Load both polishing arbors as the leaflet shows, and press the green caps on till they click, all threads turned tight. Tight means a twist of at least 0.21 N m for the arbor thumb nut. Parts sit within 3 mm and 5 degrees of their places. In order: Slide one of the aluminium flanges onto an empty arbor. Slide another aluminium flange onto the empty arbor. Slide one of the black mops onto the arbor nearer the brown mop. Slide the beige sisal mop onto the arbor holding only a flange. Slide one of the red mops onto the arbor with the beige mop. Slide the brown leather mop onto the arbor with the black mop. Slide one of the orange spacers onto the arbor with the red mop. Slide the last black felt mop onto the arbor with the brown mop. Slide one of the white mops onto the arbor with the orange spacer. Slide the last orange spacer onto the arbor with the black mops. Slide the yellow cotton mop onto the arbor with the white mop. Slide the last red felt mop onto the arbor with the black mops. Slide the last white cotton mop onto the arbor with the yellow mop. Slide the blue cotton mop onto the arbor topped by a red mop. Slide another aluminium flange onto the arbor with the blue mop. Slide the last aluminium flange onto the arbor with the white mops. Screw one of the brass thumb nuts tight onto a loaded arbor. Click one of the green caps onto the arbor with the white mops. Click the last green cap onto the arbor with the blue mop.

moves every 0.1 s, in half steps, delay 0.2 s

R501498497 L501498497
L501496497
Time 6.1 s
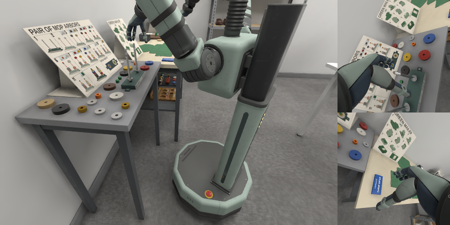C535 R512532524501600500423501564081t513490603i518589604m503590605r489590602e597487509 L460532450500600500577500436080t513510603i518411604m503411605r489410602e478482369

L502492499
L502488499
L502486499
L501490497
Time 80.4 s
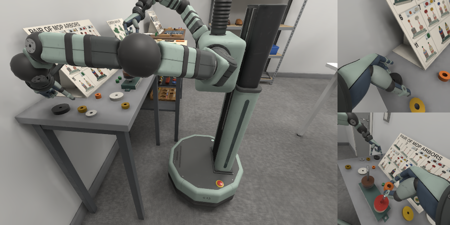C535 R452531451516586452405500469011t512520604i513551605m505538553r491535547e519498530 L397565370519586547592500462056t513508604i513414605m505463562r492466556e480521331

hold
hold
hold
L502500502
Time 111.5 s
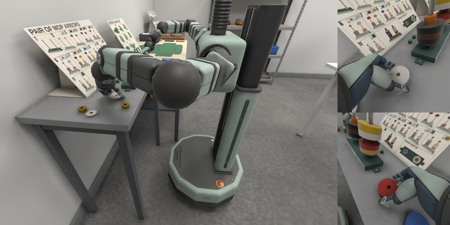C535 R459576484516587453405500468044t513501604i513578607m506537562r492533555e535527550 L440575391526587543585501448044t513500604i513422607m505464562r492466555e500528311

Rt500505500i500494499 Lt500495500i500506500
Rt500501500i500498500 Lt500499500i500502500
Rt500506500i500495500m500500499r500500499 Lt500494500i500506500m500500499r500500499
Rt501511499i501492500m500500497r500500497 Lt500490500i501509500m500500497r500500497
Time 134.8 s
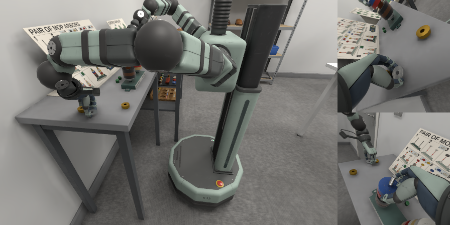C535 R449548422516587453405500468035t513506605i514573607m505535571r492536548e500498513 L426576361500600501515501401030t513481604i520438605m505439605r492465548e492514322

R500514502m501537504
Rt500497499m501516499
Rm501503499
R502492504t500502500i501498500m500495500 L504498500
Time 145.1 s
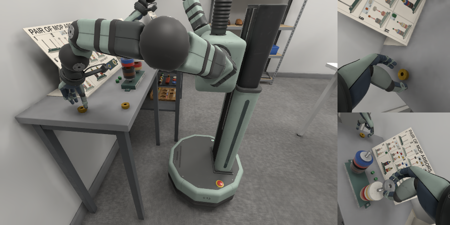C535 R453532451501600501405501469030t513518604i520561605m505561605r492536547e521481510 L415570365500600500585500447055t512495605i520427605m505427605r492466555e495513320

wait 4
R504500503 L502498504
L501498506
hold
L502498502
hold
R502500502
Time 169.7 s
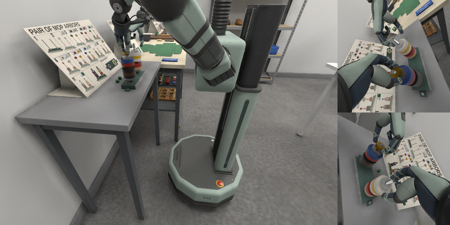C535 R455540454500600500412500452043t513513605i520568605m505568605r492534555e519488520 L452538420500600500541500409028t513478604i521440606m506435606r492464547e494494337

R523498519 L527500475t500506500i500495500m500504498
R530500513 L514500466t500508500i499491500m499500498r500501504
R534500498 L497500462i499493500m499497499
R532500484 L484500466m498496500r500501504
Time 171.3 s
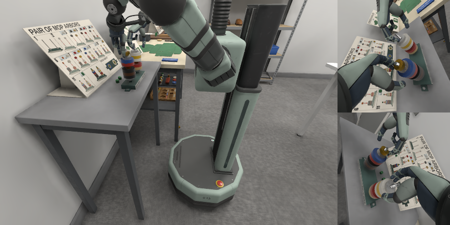C535 R457540451501600500412501452044t513511604i520568605m505568605r492534556e519487518 L449539416500600501542500409046t512489604i519428606m505432605r492466555e494495336

R500500534 L538498499i500504500
R512498529 L533498488i499504500m501504500
R523500521 L523500477m501506499
R529500511e512510519 L514500468m500506499
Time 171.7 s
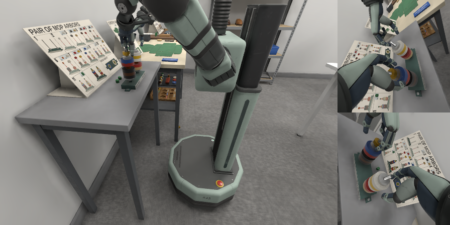C535 R455540458500600500412500452044t513511604i520568605m505568605r492534556e520489522 L456539419500600500541500409047t512489604i521430605m505428606r492466555e496494335

R534500498 L498500464i500501500
R532500484 L482500466m499504499e500516484
R527498473 L468502470
R518500466 L457504477m497500500
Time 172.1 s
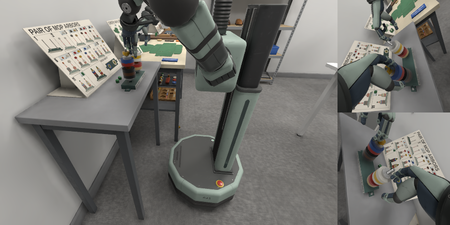C535 R460540461500600500412500452044t513511604i520568605m505568605r492534556e524491526 L460539414500600500541500409044t512489604i520432606m507433605r492466555e499495330

R507500461 L454506489m497496501
R499500462 L460506505m498495502
R488502465m501505501 L468506516i500494500
R479502476 L477506525i500491500m501498500
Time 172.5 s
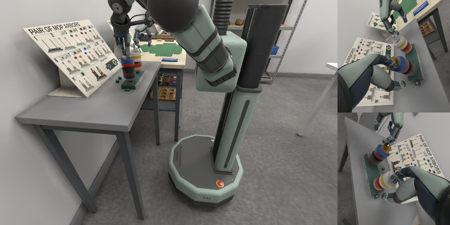C535 R465540454500600500412500453042t513511604i520568605m505563605r492534556e523488523 L453538410500600501541501409039t512489604i520437605m505436604r492466555e497497330

R475500493 L494504533i500489501m501499500
R475498507 L509500537i501490501
R476496519m500499500 L522498536i501492500
R479496525 L532498528
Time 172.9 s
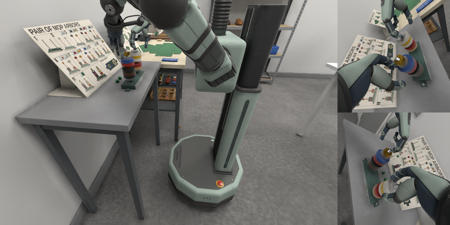C535 R460541449501600500412501452044t513511605i520568605m505568605r492534556e519487518 L447539413501600501542501409042t512489604i519435605m505433605r492466555e494496334

R488498518 L524498517i501500500
Li500504500
Li500505500
hold
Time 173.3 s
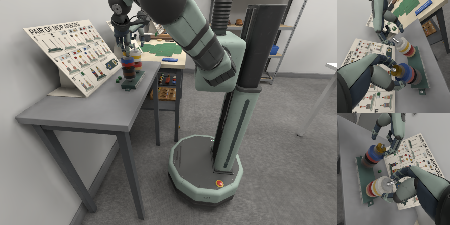C535 R456540453500600500412500452044t513511604i520568605m505567606r492534556e519488519 L452539419500600500541500409047t512489604i520427605m505431606r492466555e494494336

hold
Lm500502499
hold
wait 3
R502498498 Lm500502500
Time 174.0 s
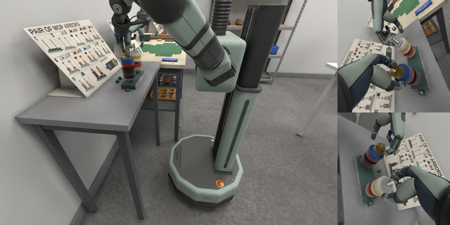C535 R455540453500600500412500452044t513511604i520568605m505567606r492534556e519488519 L452539419500600500541500409044t512489604i520432605m505432605r492466555e494494337

hold
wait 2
R498500514 L518500502
R495502529 L533500504
R502500534 L538500497
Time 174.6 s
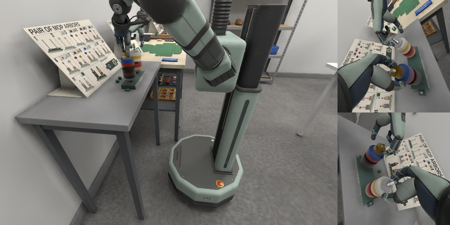C535 R455540452500600500412500452044t513511604i520568605m505567606r492534556e518488519 L452539419500600500541500409044t512489604i520432605m505432605r492466555e494494337

R512498531 L537500489m500506499
R523498521 L527500477
R529500511 L514500466m500507499
R534500496e509504511 L498500464m500504500
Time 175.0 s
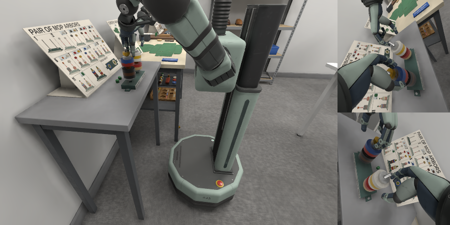C535 R455541459500600500412500452044t513511604i520568605m505567606r492534556e521490523 L458539419500600500541500409046t512489604i520432605m505429606r492466555e496494334

R532500484 L484500464m499504500
R527500473 L468502468e495514491
R520500463 L457504475
R507500461 L456508489m498497501
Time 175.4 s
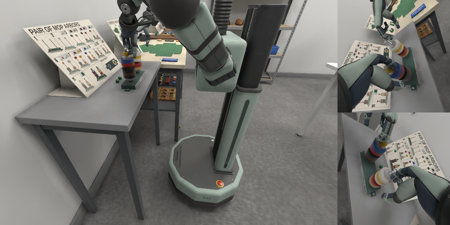C535 R462540459500600500412500452044t513511604i520568605m505567606r492534556e524490526 L459539413500600500540500408043t512489604i520432605m508435605r492466555e499496329

R497502462m501504500 L460508503m498496501
R484502470 L468508516m499496501
R479500478 L477506527i500492501m500497500
R477498493 L494504535i501490501m501498500
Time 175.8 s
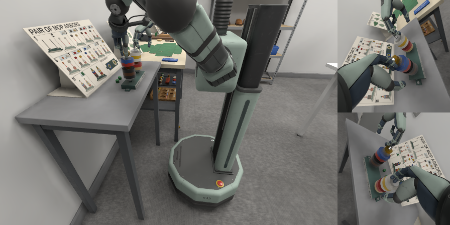C535 R464541451500600500412500452043t513511604i520568605m505566605r492534556e522487521 L451539409500600501541501409039t512489604i520439605m505436605r492466555e496497330

R476498505 L510500537i501490501
R476498519 L524498533
R477498527 L534496530i502496500
R484498532 L539496519i502501499
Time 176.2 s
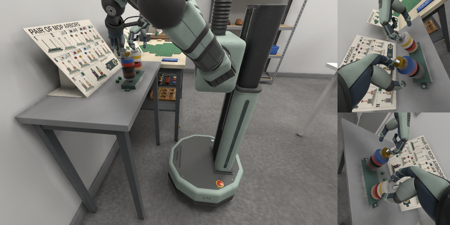C535 R458541449501600500412501452044t513511605i520568605m506568605r492534556e519487517 L447540415500600501542500409044t512489604i519431606m505433605r492466555e493496335

R490498535 L540498511i500503500
R502500534 L538500499i500504500
R512498531 L533500488i499504500
R523498521 L523498477m500504499
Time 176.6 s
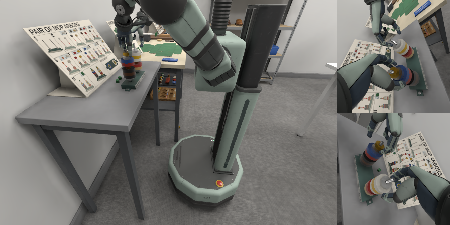C535 R454541455500600500412500452044t513511605i520568605m506568605r492534556e519489521 L454540420500600500542500409047t512489604i521429605m505429606r492466555e494494336

R529500511 L512498468
R534500496 L498500464m499504499
R534500484e504500503 L484502464
R527500473 L468502470m498504500
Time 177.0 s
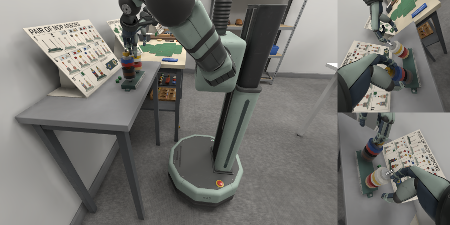C535 R458541460500600500412500452044t513511605i520568605m506568605r492534556e523490525 L460539416500600500541500409044t512489604i520432605m506432605r492466555e498495331

R518500466 L457504477
R506500463 L455506491m498497501e481506510
R499500458 L460508503m498495501
R484502466m501506501 L465508514i500493501m499496501
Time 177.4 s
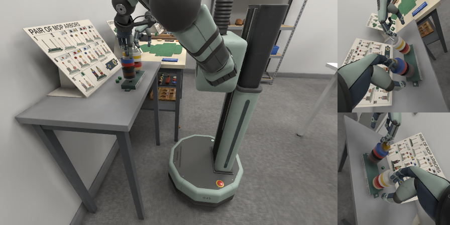C535 R464541456500600500412500453042t513511605i520568605m504565605r492534556e524489524 L455539410500600501541501409040t512489604i520435605m506438604r492466555e498497329

R479502476m500502500 L475506525i501491501
R477500493 L492502535i501490500m501499500
R477498507m500499500 L509500537i502490500
R476496519 L524498535
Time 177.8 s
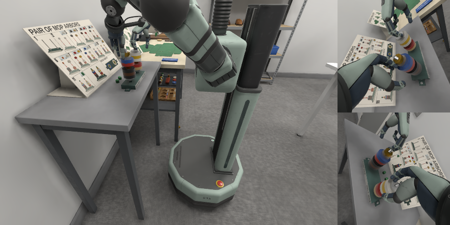C535 R461541448500600500412501452044t513511605i520568605m506569605r492534556e520486518 L447540411501600501542501409041t512489604i519437605m504433605r492466555e494497333

R479498525 L532498528
R488498518 L522498517i501501500
Li500504500
Li499505500
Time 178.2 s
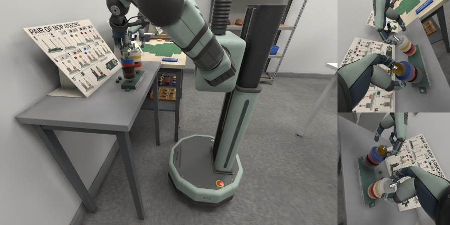C535 R456541451500600500412500452044t513511604i520568605m506568605r492534556e518487518 L451540418500600500542500409046t512489604i521427605m505432605r492466555e493495336

hold
hold
hold
Lm500502500
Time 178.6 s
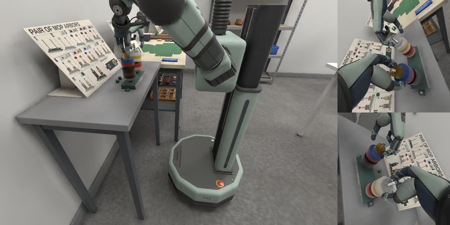C535 R455541452500600500412500452044t513511604i520568605m506568605r492534556e518488519 L451540419500600500541500409045t512489604i520431605m505432605r492466555e493495336

Li500501500
hold
Li500502500
R502500502 L506498499
R498498516 L518498502
R498498531 L532498502
R502498536 L538498497
R512498531 L535498490i500499500m501505499
R523498521 L525498477m500507499
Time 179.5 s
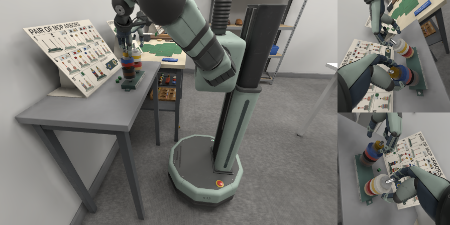C535 R454541455500600500412500452044t513511604i520568605m506568605r492534556e519489521 L454540419500600500541500409045t512489604i520433605m505429606r492466555e494495336

R529498511 L514498466
R534500496 L498500464
R532500484 L482500464
R527500473 L468502468
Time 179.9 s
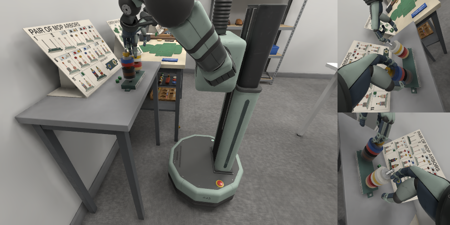C535 R458541461500600500412500452044t513511604i520568605m506568605r492534556e523490525 L460540416500600500541500409044t512489604i520432605m506432605r492466555e497496331

R518500466e490492485 L457504477m498500500
R508500463 L457508491m498497501
R499502462 L460506505m498496501
R486502465m500505500 L465506514m499497501
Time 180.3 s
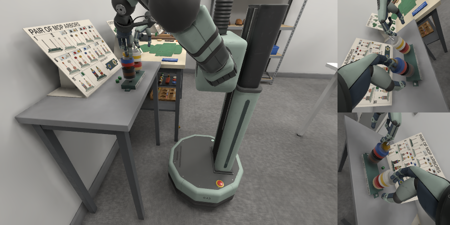C535 R464541456500600500412500453042t513511604i520568605m505565605r492534556e524489524 L455539410500600501541501409040t512489604i520434605m506438604r492466555e498497329

R477500477 L475506525i500491501e475498527
R475498493 L492504533i500490500m501498500
R475498507m500499500 L509500537i501490501
R476498519m500499500 L522498536i501492500
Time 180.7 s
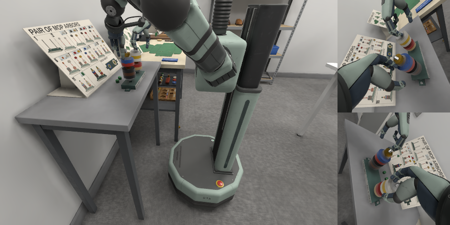C535 R462541448500600500412501452044t513511604i520568605m505568605r492534556e520486518 L447540411501600501541501409040t512489604i519438605m504434605r492466555e494497333

R479498527 L534496532i502495500
R486498532 L539496519i502500500
R490500535 L539498509i500504500
R500500534 L538500497i500505500
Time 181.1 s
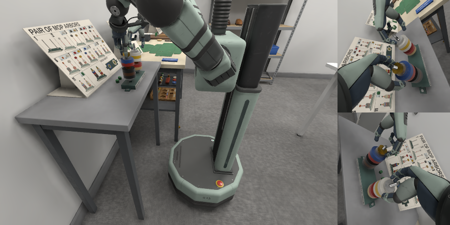C535 R456541452500600500412500452044t513511604i520568605m505567605r492534556e518487519 L451540418500600500542500409046t512489604i520427605m505432605r492466555e493495336

R510500531 L535500488m500504500
R523498525 L527498477m500504500
R530498518 L520498467m500505499
R536498502 L502498464m500504499
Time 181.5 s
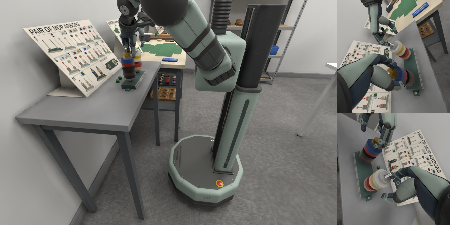C535 R455541459500600500412500452044t513511604i520568605m505567605r492534556e521490523 L458540419500600500541500409046t512489604i520431605m506429606r492466555e495495334

R536500484 L482500464
R528500468 L464502470
R517500460 L455504479
R505500459e483488474 L455506493m498497501
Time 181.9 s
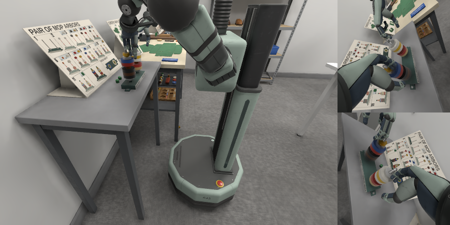C535 R462541460500600500412500452044t513511604i520568605m505567605r492534556e525490526 L459540412500600501541501409043t512489604i520432605m507435604r492466555e498497328

R497500460e479490472 L459506507i499499500m498496501
R486502465m501505501e476492471 L464506516m499497501
R479500472 L471506526i499492501
R474498485m500501500 L486502536i500490500m501499500
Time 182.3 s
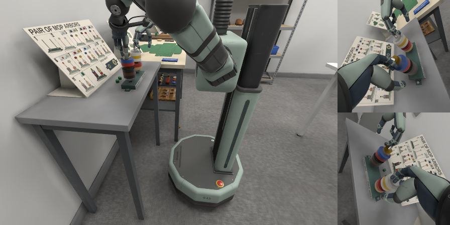C535 R464541452500600500412500452043t513511604i520568605m505566605r492534556e522487521 L451539410500600501541501409039t512489604i520439605m505434605r492466555e496498330

R472498499 L501498540i501494500
R474498519 L522498534i501500500
R478498533 L537498524
R485498540 L544498515e502502496
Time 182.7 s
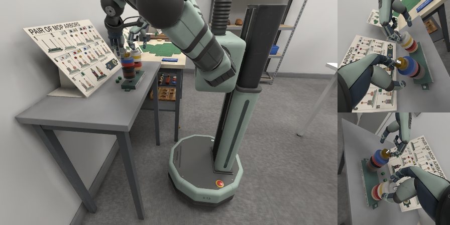C535 R458541448501600500412501452044t513511605i520568605m505568605r492534556e518486516 L447540416500600500541500409045t512489604i519430605m505433605r492466555e492496336

R493498539 L543498507
R502500536 L538498497
R512500531 L535498488
R523498525 L529498476m499504500
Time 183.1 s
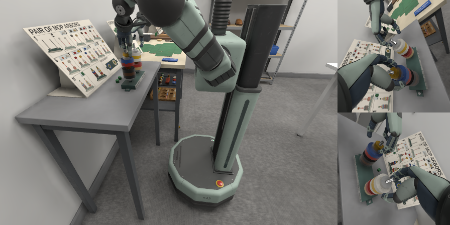C535 R454541456500600500412500452044t513511604i520568605m505568605r492534556e519489521 L454540420500600500541500409045t512489604i520432605m506429605r492466555e493496336

R530498518 L520498467
R536500502 L500500464
R536500482 L482500464
R528500468 L464500470
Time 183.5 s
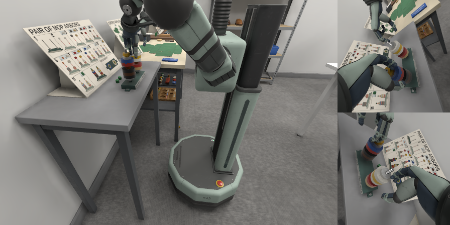C535 R458541461500600500412500452044t513511605i520568605m505568605r492534556e524490526 L460540415500600500541500409044t512489604i520432605m505433605r492466555e497497331

R517500460 L455504479
R505500459 L453508494m498497500
R499500462 L460506505m499495501
R495502476m501506501 L474504505i499495500m500497500
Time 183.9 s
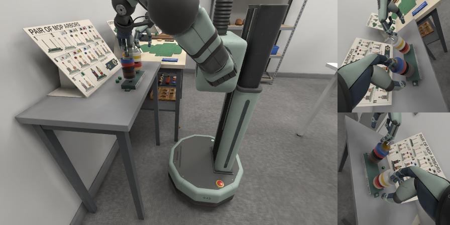C535 R465541456500600500412500453043t513511605i520568605m504565605r492534556e525488524 L455539409500600501541501409041t512489604i520433605m505437605r492466555e497498328

R497500492m500502500 Li499490500m501499500
Li500492500
Rm500499500 Li500492500
hold
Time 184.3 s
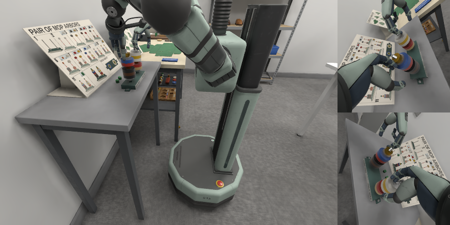C535 R464541450501600500412501452044t513511605i520568605m505568605r492534556e523486520 L449540409501600501541501409042t512489604i519436605m505432605r492466555e495498331

R502500502 Li501492500
R502500504 Li502492500
R503500506 Li502491500
Re492506503
hold
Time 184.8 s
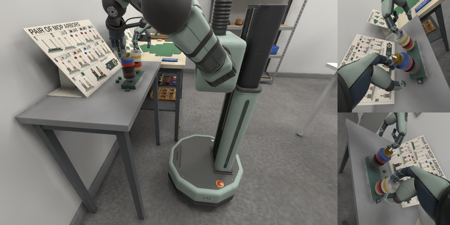C535 R464541451500600500412500452044t513511604i520568605m505567605r492534556e523486520 L449540409500600501542500409043t512489604i519435605m505432605r492466555e495498330

Li503491500
Li503490500
R496500497 L498498514
R488500487 L489498524
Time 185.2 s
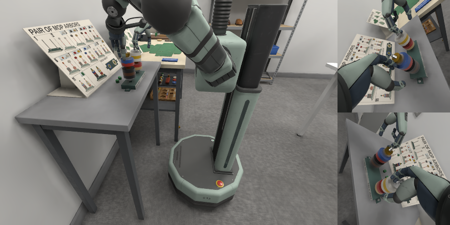C535 R464541451500600500412500452044t513511604i520568605m505567605r492534556e522487521 L449540409500600501542500409043t512489604i519434605m505432605r492466555e495498330

R476500485 L484498538i502488500
R463500492 L490500552
R458500505 L506500552i502490500
R464498518 L523498543i500503500
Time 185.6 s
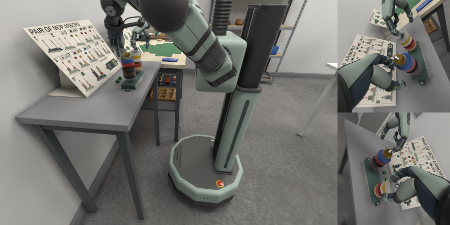C535 R461541448500600500412500452044t513511604i520568605m505567605r492534556e520486518 L447540412500600501542501409044t512489604i520432605m505432605r492466555e494497334

R476498519500476502500 L528496529i499508500e491498511
R491498511500434500500 L518498512i498509500
R498498504500428500500
R498500502500460502500
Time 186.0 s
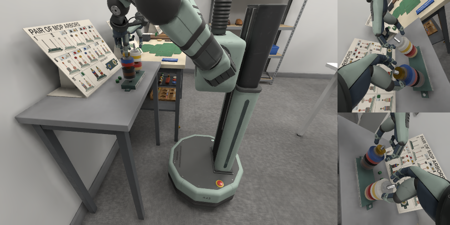C535 R453541451500600500415500447044t513511604i520568605m505567605r492534556e517488518 L450540421500600500541500409046t512489604i521427605m505432605r492466555e491495339

R502498500500488502500
hold
R504498500
hold
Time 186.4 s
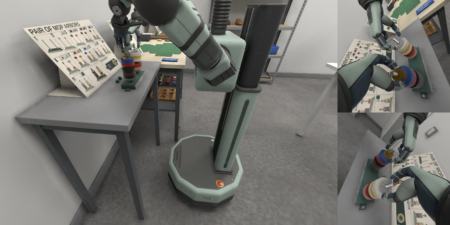C535 R453541452500600500438500422044t513511604i520568605m505567605r492534556e515492521 L450540422500600500541500409044t512489604i520432605m505432605r492466555e491495339

hold
hold
hold
R503498496
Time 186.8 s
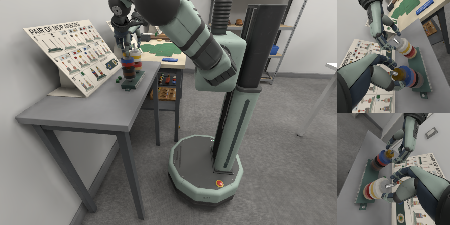C535 R453541451500600500438500422044t513511604i520568605m505567605r492534556e515492522 L450540421500600500541500409044t512489604i520432605m505432605r492466555e491495339

hold
hold
hold
Lt501498500i500502500m500502500
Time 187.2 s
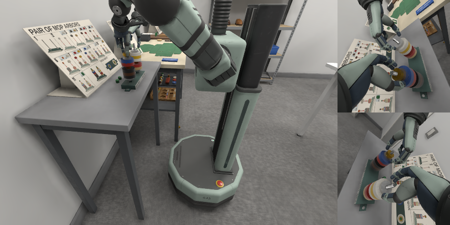C535 R453541451500600500438500422044t513511604i520568605m505567605r492534556e515491521 L450540421500600500541500409044t512489604i520432605m505432605r492466555e491495339

Lt501495500i500505500m500505500
Lt501492500i500508500m500508500
Lt500489500i500510500m500510500
Lt500490500i500511500m500511500
Lt500500501i500505500m500505500
Lt500500499i500501500m500501500
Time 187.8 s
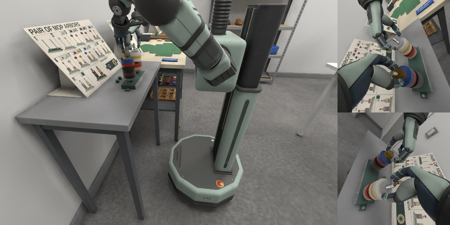C535 R453541451500600500438500422044t513511604i520568605m505567605r492534556e515491521 L450540421500600500541500409028t513482604i520441605m505441605r492466555e491495339

Lt501489497i499505498m500505497r500500499
Lt502476493i499510497m499510496r500500497
Lt503470489i498514495m499513494
Lt503471490
Lt503471489i498515495m500514494r500500498
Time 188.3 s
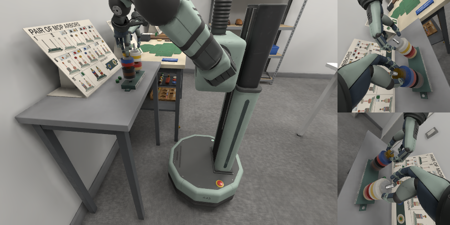C535 R453541451500600500438500422044t513511604i520568605m505567605r492534556e515491521 L450540421500600500541500409024t513481604i520444605m505443605r492466554e491495339

L500498500500502500500r500500498
L500498500500514500500r500500498
L500498502500528502500r500500498
L500498502500534502500
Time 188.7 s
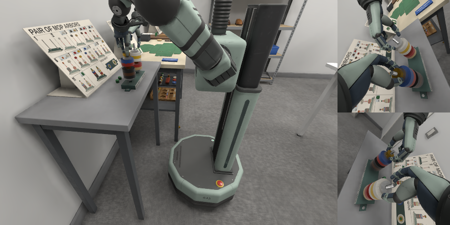C535 R453541451500600500438500422044t513511604i520568605m505567605r492534556e515491521 L450540421500600500539500408023t513480604i521445605m506443605r492466551e491495339

L502498502500536500500i497513496r500499498
L502498502500536500500
L502498502500536500500
L502498500500536500500t496472489m499512495r500499499
